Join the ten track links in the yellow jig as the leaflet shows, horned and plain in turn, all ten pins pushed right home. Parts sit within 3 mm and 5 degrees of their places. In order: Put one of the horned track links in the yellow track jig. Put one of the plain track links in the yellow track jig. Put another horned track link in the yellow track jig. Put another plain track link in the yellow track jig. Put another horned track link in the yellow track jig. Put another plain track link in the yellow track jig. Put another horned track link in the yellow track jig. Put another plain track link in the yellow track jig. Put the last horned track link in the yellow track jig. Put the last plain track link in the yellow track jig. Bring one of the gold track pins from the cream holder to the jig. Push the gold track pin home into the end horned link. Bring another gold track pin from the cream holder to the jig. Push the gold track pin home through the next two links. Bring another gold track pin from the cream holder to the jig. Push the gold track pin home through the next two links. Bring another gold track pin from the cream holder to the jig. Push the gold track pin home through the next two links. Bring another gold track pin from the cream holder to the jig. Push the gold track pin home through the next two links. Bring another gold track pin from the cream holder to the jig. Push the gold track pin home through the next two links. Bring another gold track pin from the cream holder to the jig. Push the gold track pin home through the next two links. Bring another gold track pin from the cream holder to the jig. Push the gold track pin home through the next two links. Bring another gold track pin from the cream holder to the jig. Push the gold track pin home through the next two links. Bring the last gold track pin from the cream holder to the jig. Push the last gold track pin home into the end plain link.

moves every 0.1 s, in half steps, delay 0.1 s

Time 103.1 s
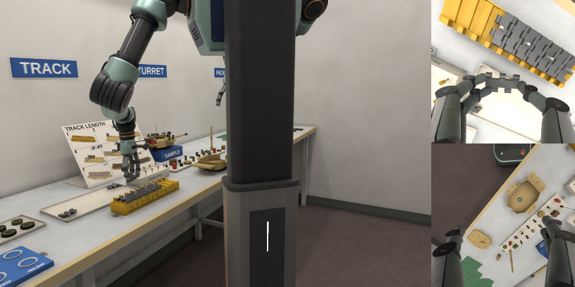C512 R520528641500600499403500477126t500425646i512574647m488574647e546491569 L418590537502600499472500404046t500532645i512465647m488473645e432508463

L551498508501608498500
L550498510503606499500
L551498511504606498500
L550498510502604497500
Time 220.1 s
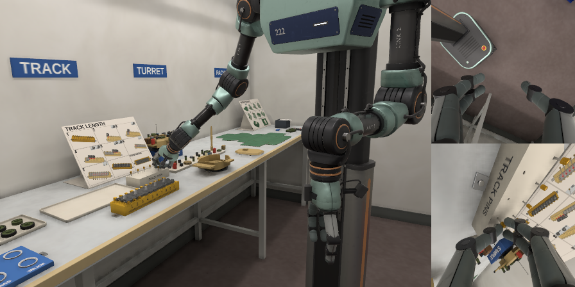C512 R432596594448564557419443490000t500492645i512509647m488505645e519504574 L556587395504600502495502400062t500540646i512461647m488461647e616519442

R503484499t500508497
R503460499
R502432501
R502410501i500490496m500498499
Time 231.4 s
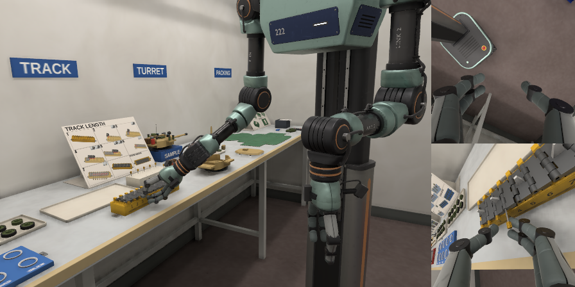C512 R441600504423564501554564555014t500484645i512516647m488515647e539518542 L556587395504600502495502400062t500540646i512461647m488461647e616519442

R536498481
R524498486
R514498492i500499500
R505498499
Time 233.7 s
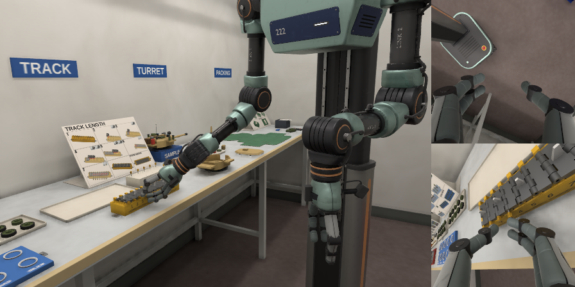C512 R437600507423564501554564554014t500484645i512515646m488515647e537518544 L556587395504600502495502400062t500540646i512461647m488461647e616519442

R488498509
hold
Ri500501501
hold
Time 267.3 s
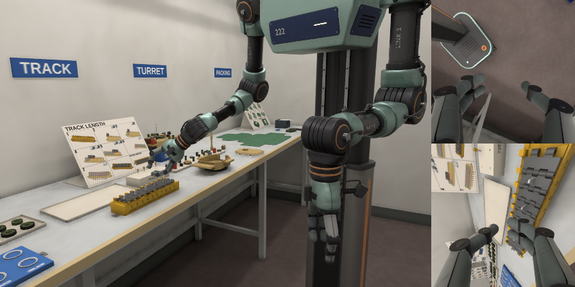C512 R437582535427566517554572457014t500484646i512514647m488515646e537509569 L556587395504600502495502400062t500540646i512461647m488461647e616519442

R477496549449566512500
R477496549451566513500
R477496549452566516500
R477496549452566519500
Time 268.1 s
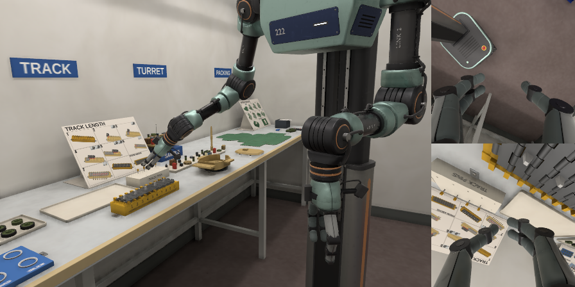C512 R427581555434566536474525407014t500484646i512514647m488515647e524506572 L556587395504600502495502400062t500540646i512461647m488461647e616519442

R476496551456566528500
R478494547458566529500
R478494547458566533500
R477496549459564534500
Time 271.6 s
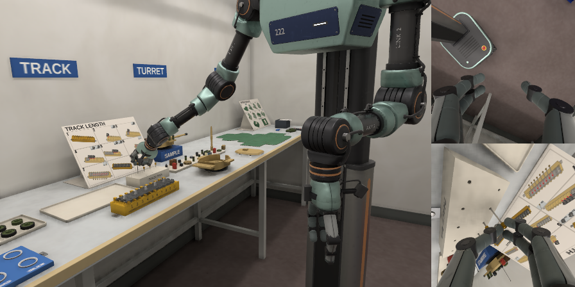C512 R411584584448564557419443489000t500493645i512510647m488505645e508503570 L555587395504600502495502400062t500540646i512461647m488461647e616519442

R532438461521460475500
R542470448530446469500
R546494444533438466500
R548508440536436465500
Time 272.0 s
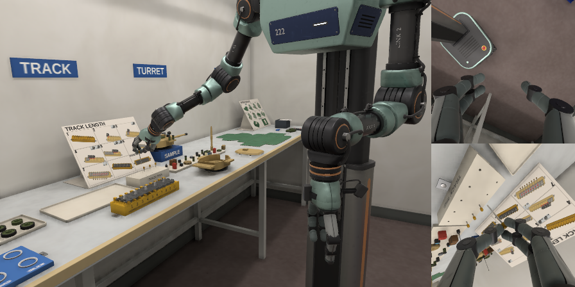C512 R418574575443565550418462457000t500493645i512510647m488504645e514498579 L556587395504600502495502400062t500540646i512461647m488461647e616519442

R549510438538434466500
R548510440538434471500
R550510441539432472500
R547508442540434475500
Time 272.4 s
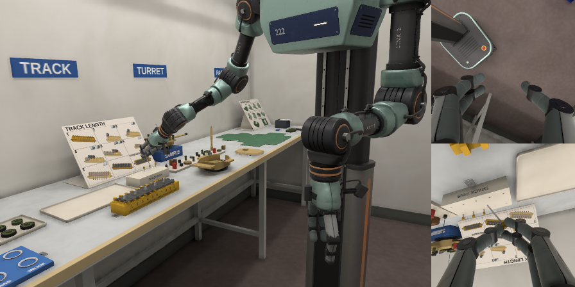C512 R428577561437567538449500414000t500493645i512510647m488504645e523500580 L556587395504600502495502400062t500540646i512461647m488461647e616519442

R548508440543432477500
R547508442542432478500
R548510440543432481500
R548510440544432484500
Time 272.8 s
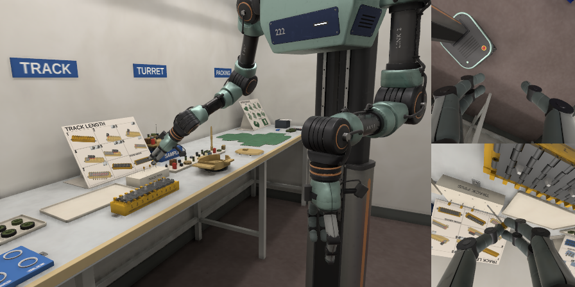C512 R438579548432568526497533406000t500493645i512510647m488504645e533503578 L556587395504600502495502400062t500540646i512461647m488461647e616519442

R548512440545432486500
R546510441546432487500
R546510441547432490500i500490496
R546510441547432495500
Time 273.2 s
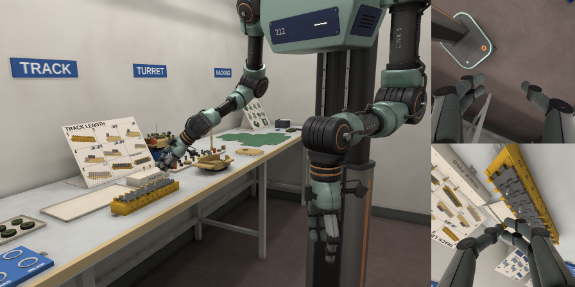C512 R446581537429568516538557427000t500493645i512510647m488504645e544506572 L556587395504600502495502400062t500540646i512461647m488461647e616519442

R547512442548432497500
R547520442549432498500
R543532446546438501500
R530552460534454501500
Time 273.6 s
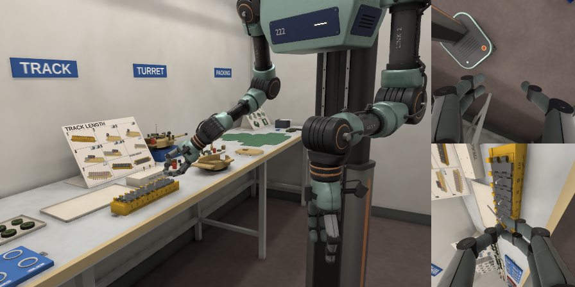C512 R456586523425566502565574481000t500493645i512509647m488504645e555509565 L556587395504600502495502400062t500540646i512461647m488461647e616519442

R517566478522470501500
R505564491509486501500
R501552498
R499530502
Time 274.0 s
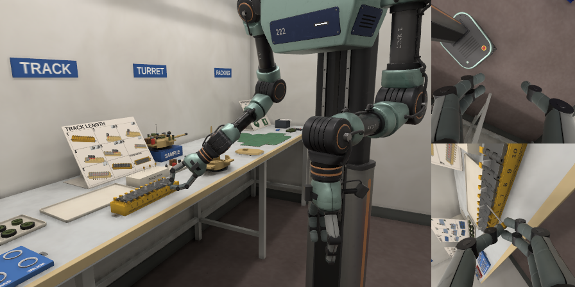C512 R458598520425566499566575498000t500493645i512509647m488504645e554512558 L556587395504600502495502400062t500540646i512461647m488461647e616519442

hold
hold
hold
hold
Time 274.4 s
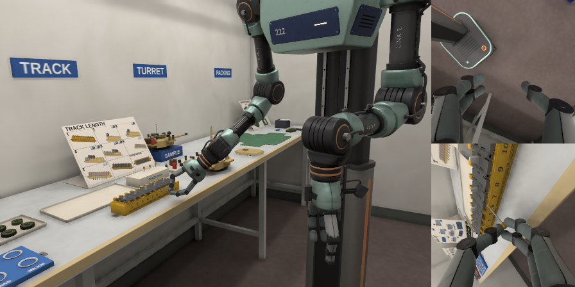C512 R458600520425566499566575498000t500493645i512509647m488504645e553512557 L556587395504600502495502400062t500540646i512461647m488461647e616519442

hold
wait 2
R501500503
hold
hold
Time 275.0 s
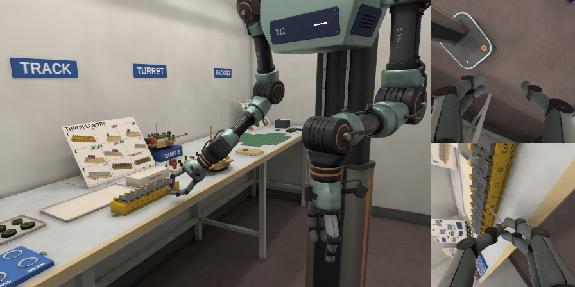C512 R458601520425566499566575498000t500493645i512509647m488504645e553512557 L556587395504600502495502400062t500540646i512461647m488461647e616519442

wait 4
R500498500503502502500
R497498501
R495498501502502504500
R493498505
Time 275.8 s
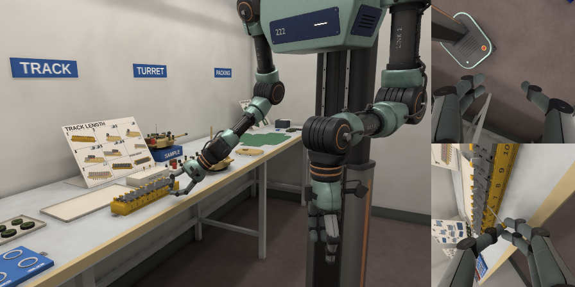C512 R457600520424565501565576498000t500493645i512509647m488504645e553513556 L556587395504600502495502400062t500540646i512461647m488461647e616519442

R493498505
R495498504
R495500504
hold
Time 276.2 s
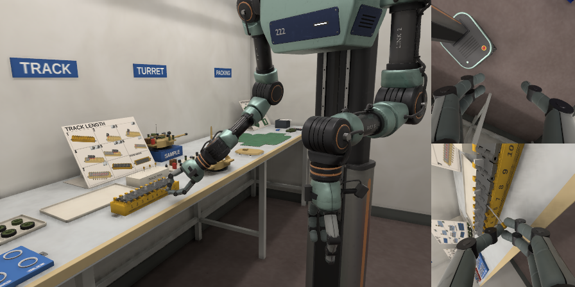C512 R456600521424564501564576498000t500493645i512509647m488504645e552513556 L556587395504600502495502400062t500540646i512461647m488461647e616519442

R499498502
hold
Rt500506498i500489495
hold
hold
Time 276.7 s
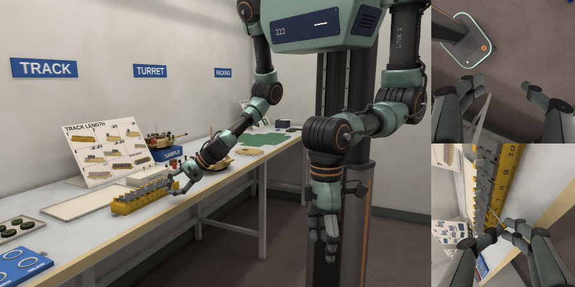C512 R456600521424564501564576498000t500493646i512509646m488503644e551513557 L556587395504600502495502400062t500540646i512461647m488461647e616519442

R494500506
R487500511
R481498512
R482498511
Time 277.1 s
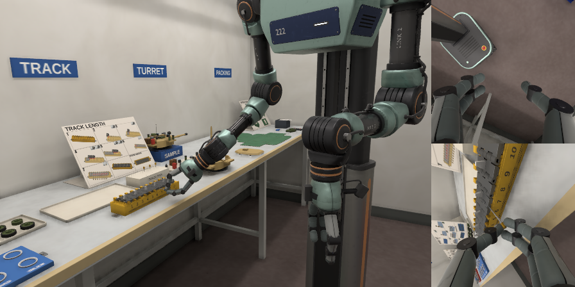C512 R454601523424564501564576498000t500493646i512509646m488503644e549513558 L556587395504600502495502400062t500540646i512461647m488461647e616519442

R489498507
R495498504
R499498502
hold
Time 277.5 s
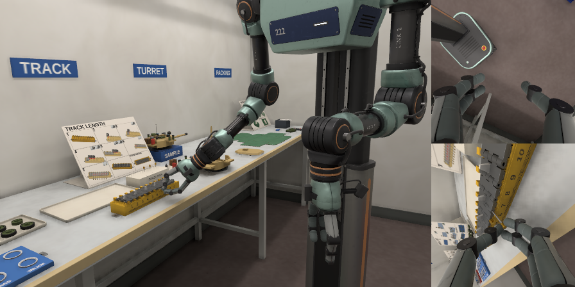C512 R452600524424564501564576498000t500493646i512509646m488503644e548513558 L556587395504600502495502400062t500540646i512461647m488461647e616519442

hold
Rt500505498i500493497
Rt500502499i500497499m500499500
Rt500499500i500501500m500501500
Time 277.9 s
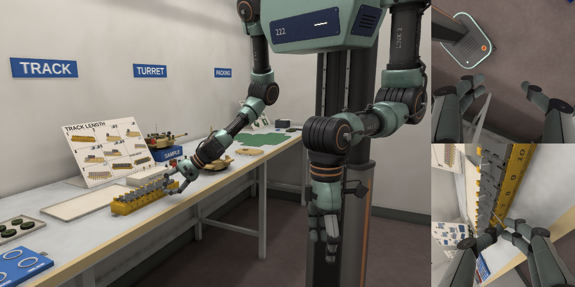C512 R452600524424564501564576498000t500493646i512509647m488503644e548513558 L556587395504600502495502400062t500540646i512461647m488461647e616519442

Rt500498500i500502500m500502500
Rt500496500i500503500m500504500
Rt500495500i500504499m500505500
Rt500492500i500506500m500508501
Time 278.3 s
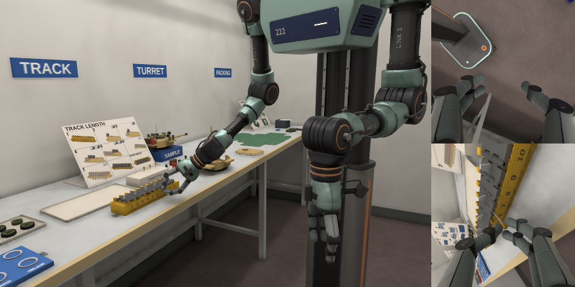C512 R451600524424564501564576498005t500488646i512513646m488507645e548513558 L556587395504600502495502400062t500540646i512461647m488461647e616519442

Rt500494500i500503500m500507502
Rt500497500m500506502
Ri500499500
R503498499
R510500494507496500500
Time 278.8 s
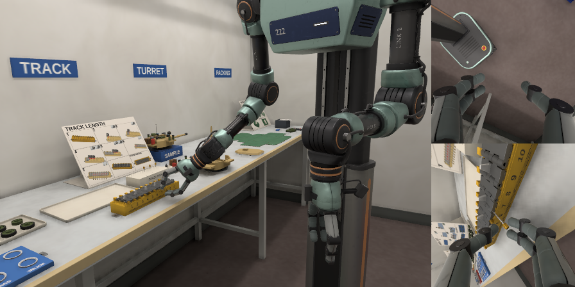C512 R451600524424564501564576498014t500484646i512515647m488514646e548513558 L556587395504600502495502400062t500540646i512461647m488461647e616519442

R519500488516488500500m500501500
R521496480531474499500
R517492475544462500500
R507494479553456500500
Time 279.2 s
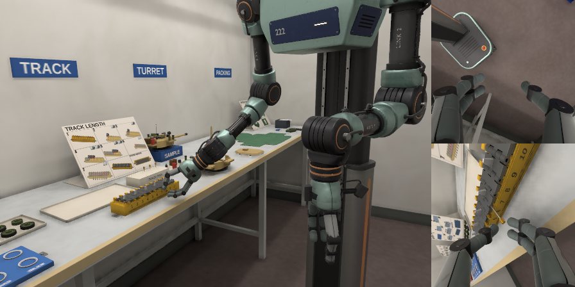C512 R455600521424565501564575519014t500484646i512515647m488515647e551513556 L556587395504600502495502400062t500540646i512461647m488461647e616519442

R504498486553456500500
R501500494535472499500
R501500498512488500500
hold
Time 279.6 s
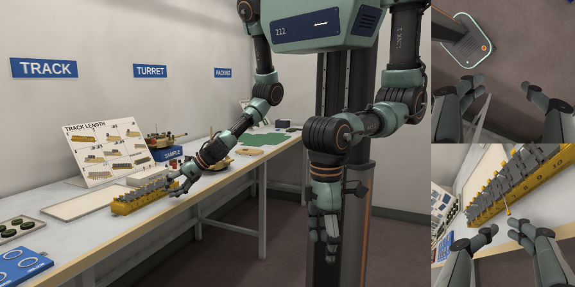C512 R455600518424565502555563555014t500484646i512515646m488515647e551514554 L556587395504600502495502400062t500540646i512461647m488461647e616519442

hold
hold
R496498502500502500500
R493498505
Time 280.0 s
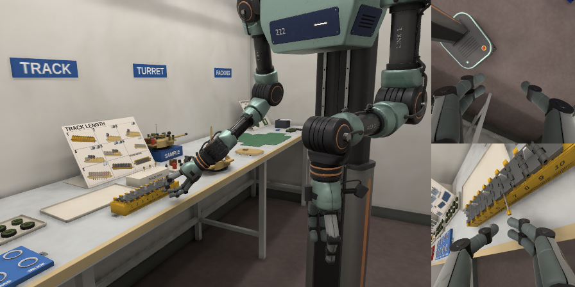C512 R455600518424564501555564554014t500484646i512515646m488515647e551514554 L556587395504600502495502400062t500540646i512461647m488461647e616519442

R489498507
R488498509
R487496511
R484494512
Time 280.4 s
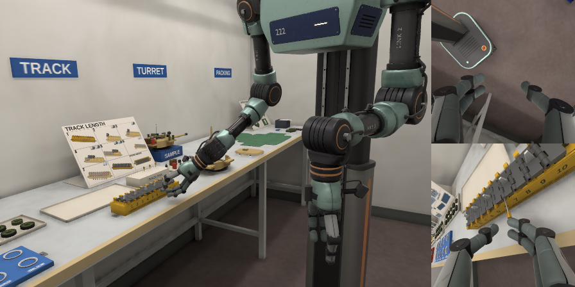C512 R452600520424565502555564554014t500484646i512515646m488515647e549514555 L556587395504600502495502400062t500540646i512461647m488461647e616519442

R483496513
R481496512
R477496512
R473498515
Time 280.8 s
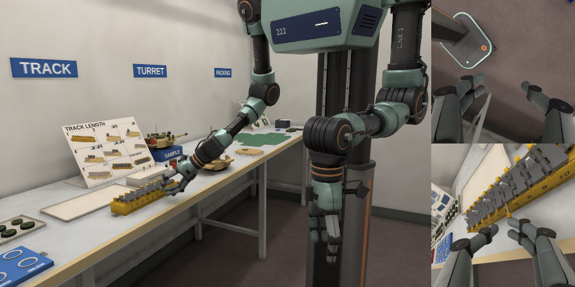C512 R450599522424565502555564554014t500484646i512516646m488515647e547514557 L556587395503600502495502400062t500540646i512461647m488461647e616519442

R475500516i500499501
R476498514
R479498513
R482498511
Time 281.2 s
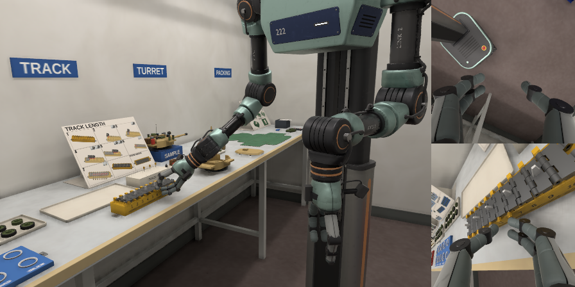C512 R447599524424565502555564554014t500484646i512516647m488515647e544514558 L556587395504600502495502400062t500540646i512461647m488461647e616519442

hold
hold
Ri500498500
hold
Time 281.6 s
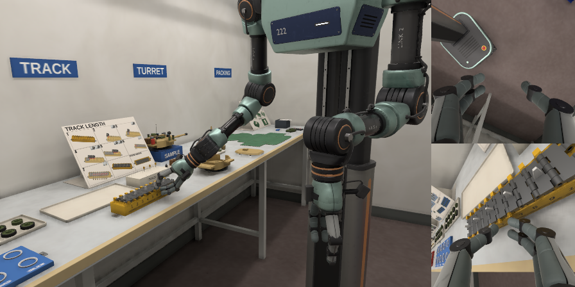C512 R447599524424565502556564554014t500484646i512516647m488515647e544514558 L556587395503600502495502400062t500540646i512461647m488461647e616519442

R490498506
R503494499
R514484492499500502500i500498501
R514452496495506501500
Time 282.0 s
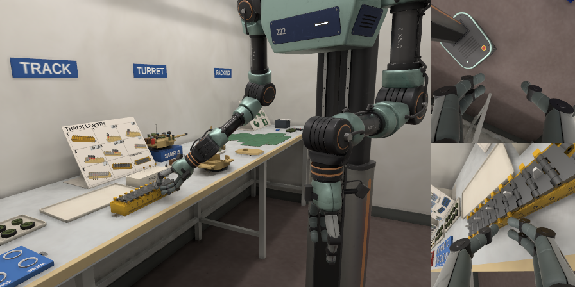C512 R448597523424565502556564553014t500484646i512515647m488515647e545513558 L555587395504600502495502400062t500540646i512461647m488461647e616519442

R506418506488514500500i500498500
R494418527472532500500i500500499
R485442542456552500500i500501499
R480470551448562502500
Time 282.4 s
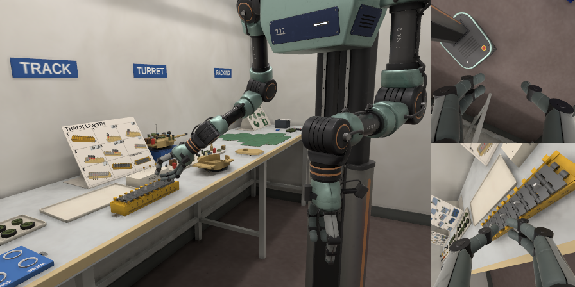C512 R447584528425566506564571527013t500484646i512514647m488515647e546509568 L556587395504600502495502400062t500540646i512461647m488461647e616519442

R477486552447564504500
R476494553448566507500
R477496552449566508500
R477496552448566510500
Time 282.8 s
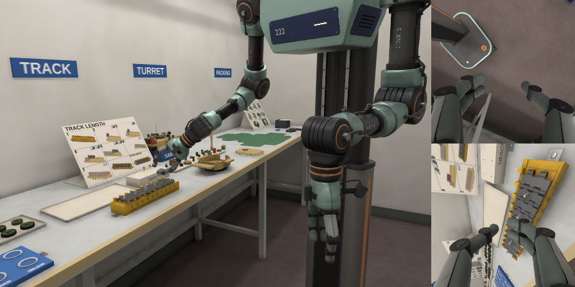C512 R442582539427567516560573469014t500484646i512515646m488515647e540506573 L556587395504600502495502400062t500540646i512461647m488461647e616519442

R479496553447566511500
R477496552448566514500
R477496552452566516500
R478496550452566519500
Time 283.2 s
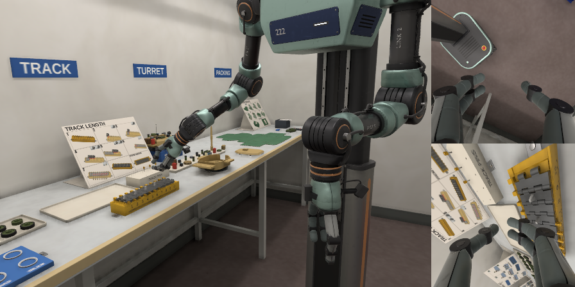C512 R437582550430567525528558423014t500484646i512515646m488515647e533504577 L556587395504600502495502400062t500540646i512461647m488461647e616519442

R479496553452568519500
R480496551453566521500
R477494552454566524500
R478496550456566525500
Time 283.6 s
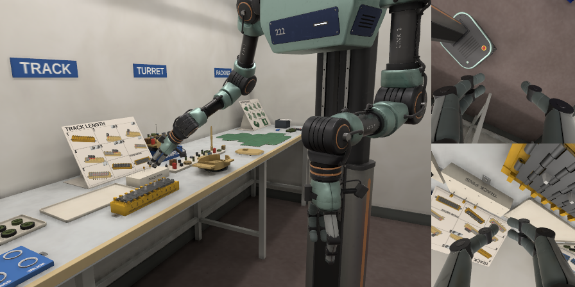C512 R432581561434567535479528406014t500484646i512515646m488515647e527501579 L556587395504600502495502400062t500540646i512461647m488461647e616519442

R479496553455566527500
R480496551458564529500
R478496550459564532500
R477496552458566533500
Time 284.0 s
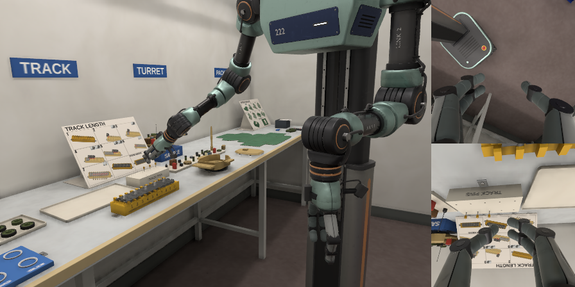C512 R427581572439566544436492424014t500484646i512515646m488515647e521500580 L556587395504600502495502400062t500540646i512461647m488461647e616519442

R480496551459566534500
R479496553461564535500
R477502552465562537500
R475520552468554535500
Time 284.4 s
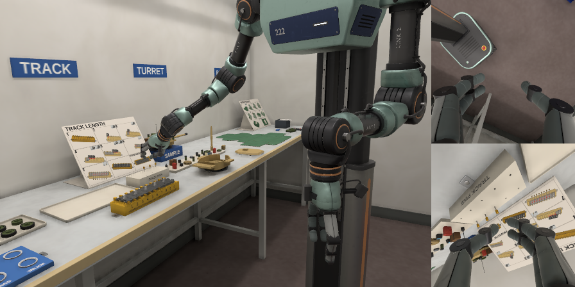C512 R422581583445565553417456467014t500484646i512515646m488515647e515499579 L556587395504600502495502400062t500540646i512461647m488461647e616519442

R473538547474544529500
R477552535487524515500
R483556522496510507500
R491548511
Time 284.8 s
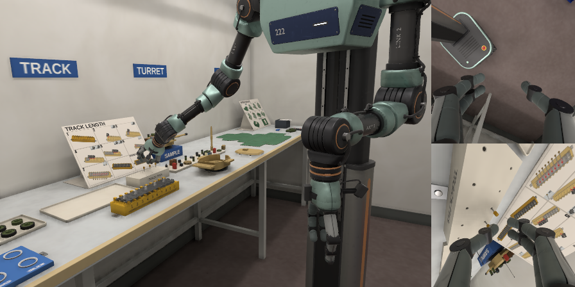C512 R417591592448564557419442490014t500484646i512515646m488515647e509504568 L555587395504600502495502400062t500540646i512461647m488461647e616519442

R498534503
R502516501
hold
hold
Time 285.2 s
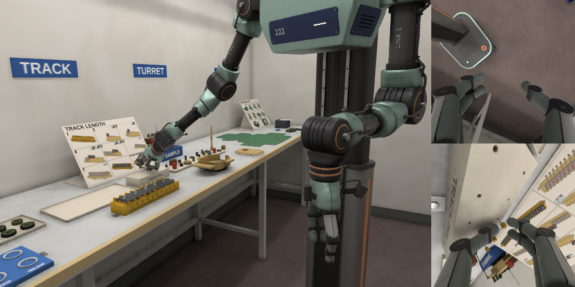C512 R416596592448563557419442490014t500484646i512515646m488515647e506506563 L556587395504600502495502400062t500540646i512461647m488461647e616519442

hold
hold
hold
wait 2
R504496500
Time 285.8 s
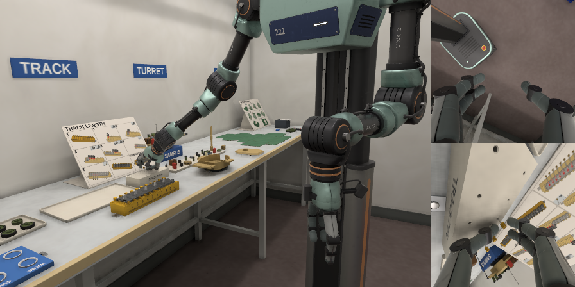C512 R416596592448563557419442490014t500484646i512515646m488515647e507506563 L555587395504600502495502400062t500540646i512461647m488461647e616519442

hold
hold
hold
R502498501
R502498504
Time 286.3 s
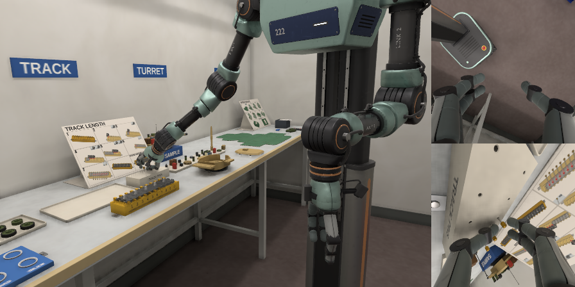C512 R416596592448563557419442490014t500484646i512515646m488515647e507506563 L556587395504600502495502400062t500540646i512461647m488461647e616519442

R502496504
hold
hold
R503498499
hold
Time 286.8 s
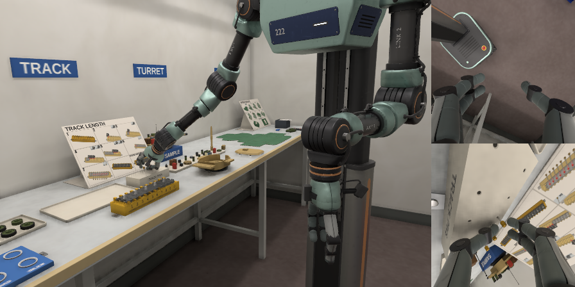C512 R416596593448563557419442490014t500484646i512515646m488515647e507506563 L556587395504600502495502400062t500540646i512461647m488461647e616519442

hold
Rt500506500i500495500m500495500
R500500500
Rt500506500m500495500
Rt500506500i500495500m500495500
R504498500t500506500i500495500m500495500
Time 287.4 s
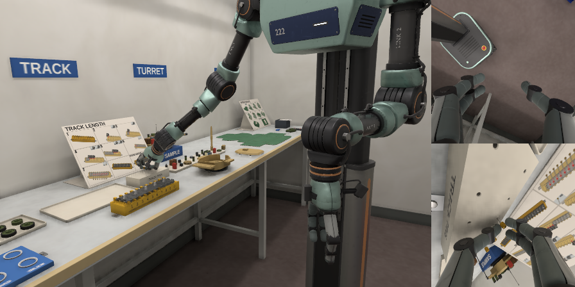C512 R416596593448563557419442490004t500490646i512511647m488510647e506506562 L556587395504600502495502400062t500540646i512461647m488461647e616519442

R504494500t500501500i500499500m500495500
R504472500t500503498i500497498m500499499
R502446501t500506496i500495497m500498498
R502420501t500509495i500493496m500496497
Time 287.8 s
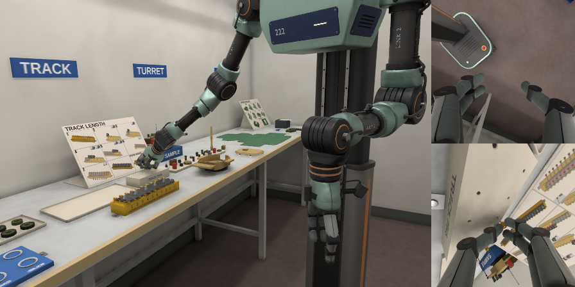C512 R416591593448563557419442490000t500492645i512510647m488506646e509504568 L555587395504600502495502400062t500540646i512461647m488461647e616519442

R504406498501496498500i500492497
R516414479510480487500t500507497
R530438460519460474500
R541470445528446468500t500506498
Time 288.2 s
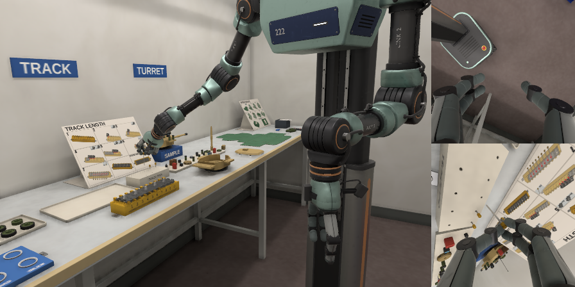C512 R418576590446564554417448479000t500494644i512509646m488504645e512493584 L556587396504600502495502400062t500540646i512461647m488461647e616519442

R545496438533438466500
R549508436536434465500
R549508436538434466500
R548508437540434470500
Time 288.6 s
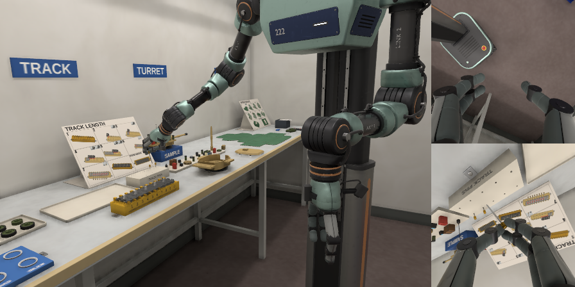C512 R427575577440567544428479435000t500494645i512509646m488504645e519493587 L556587395504600502495502400062t500540646i512461647m488461647e616519442

R545510438541432473500
R545510438540432475500
R546510436541434477500
R548510437542432478500
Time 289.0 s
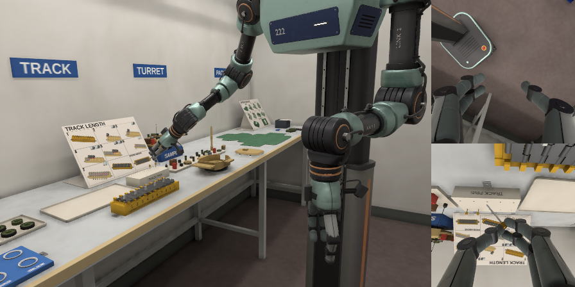C512 R436578564435568533466514407000t500494645i512509646m488504645e529496585 L556587395504600502495502400062t500540646i512461647m488461647e616519442

R546508436543432481500
R546510436544432484500
R546510436545432486500
R545510438546432487500
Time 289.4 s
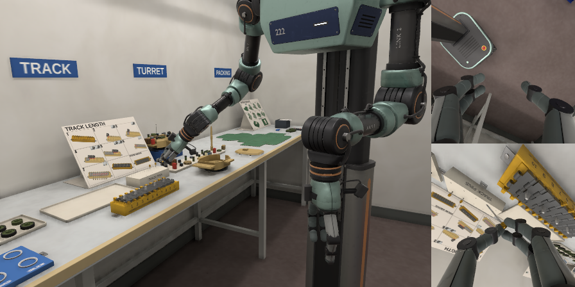C512 R445580550430568522515544412000t500494645i512509646m488504645e539500581 L556587395504600502495502400062t500540646i512461647m488461647e616519442

R546510436549430491500
R546510436550432494500
R545512438547434495500
R544520440548434497500
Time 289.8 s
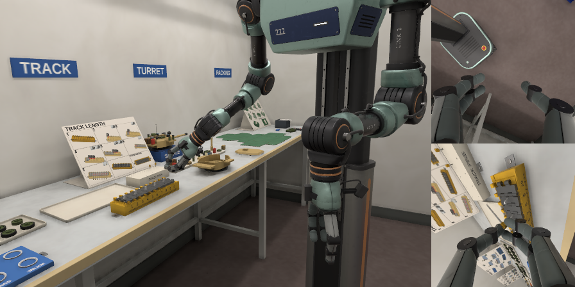C512 R454583536427567511554567449000t500494645i512509646m488504645e551504574 L556587395504600502495502400062t500540646i512461647m488461647e616519442

R542532443546436501500
R529552457536452502500
R514564476520472502500i500491497
R506564490509486501500t500504498i500492497m500499500
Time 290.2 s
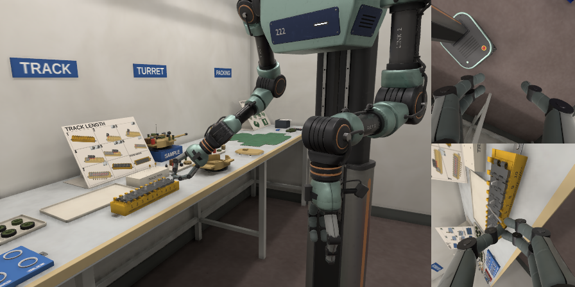C512 R462593525425566500566575496000t500494645i512509646m488504645e557508564 L556587395503600502495502400062t500540646i512461647m488461647e616519442

R501552498i500493497
R499528502t500503499m500500501
R501510503t500501499i500495498m500501500
Rm500501500
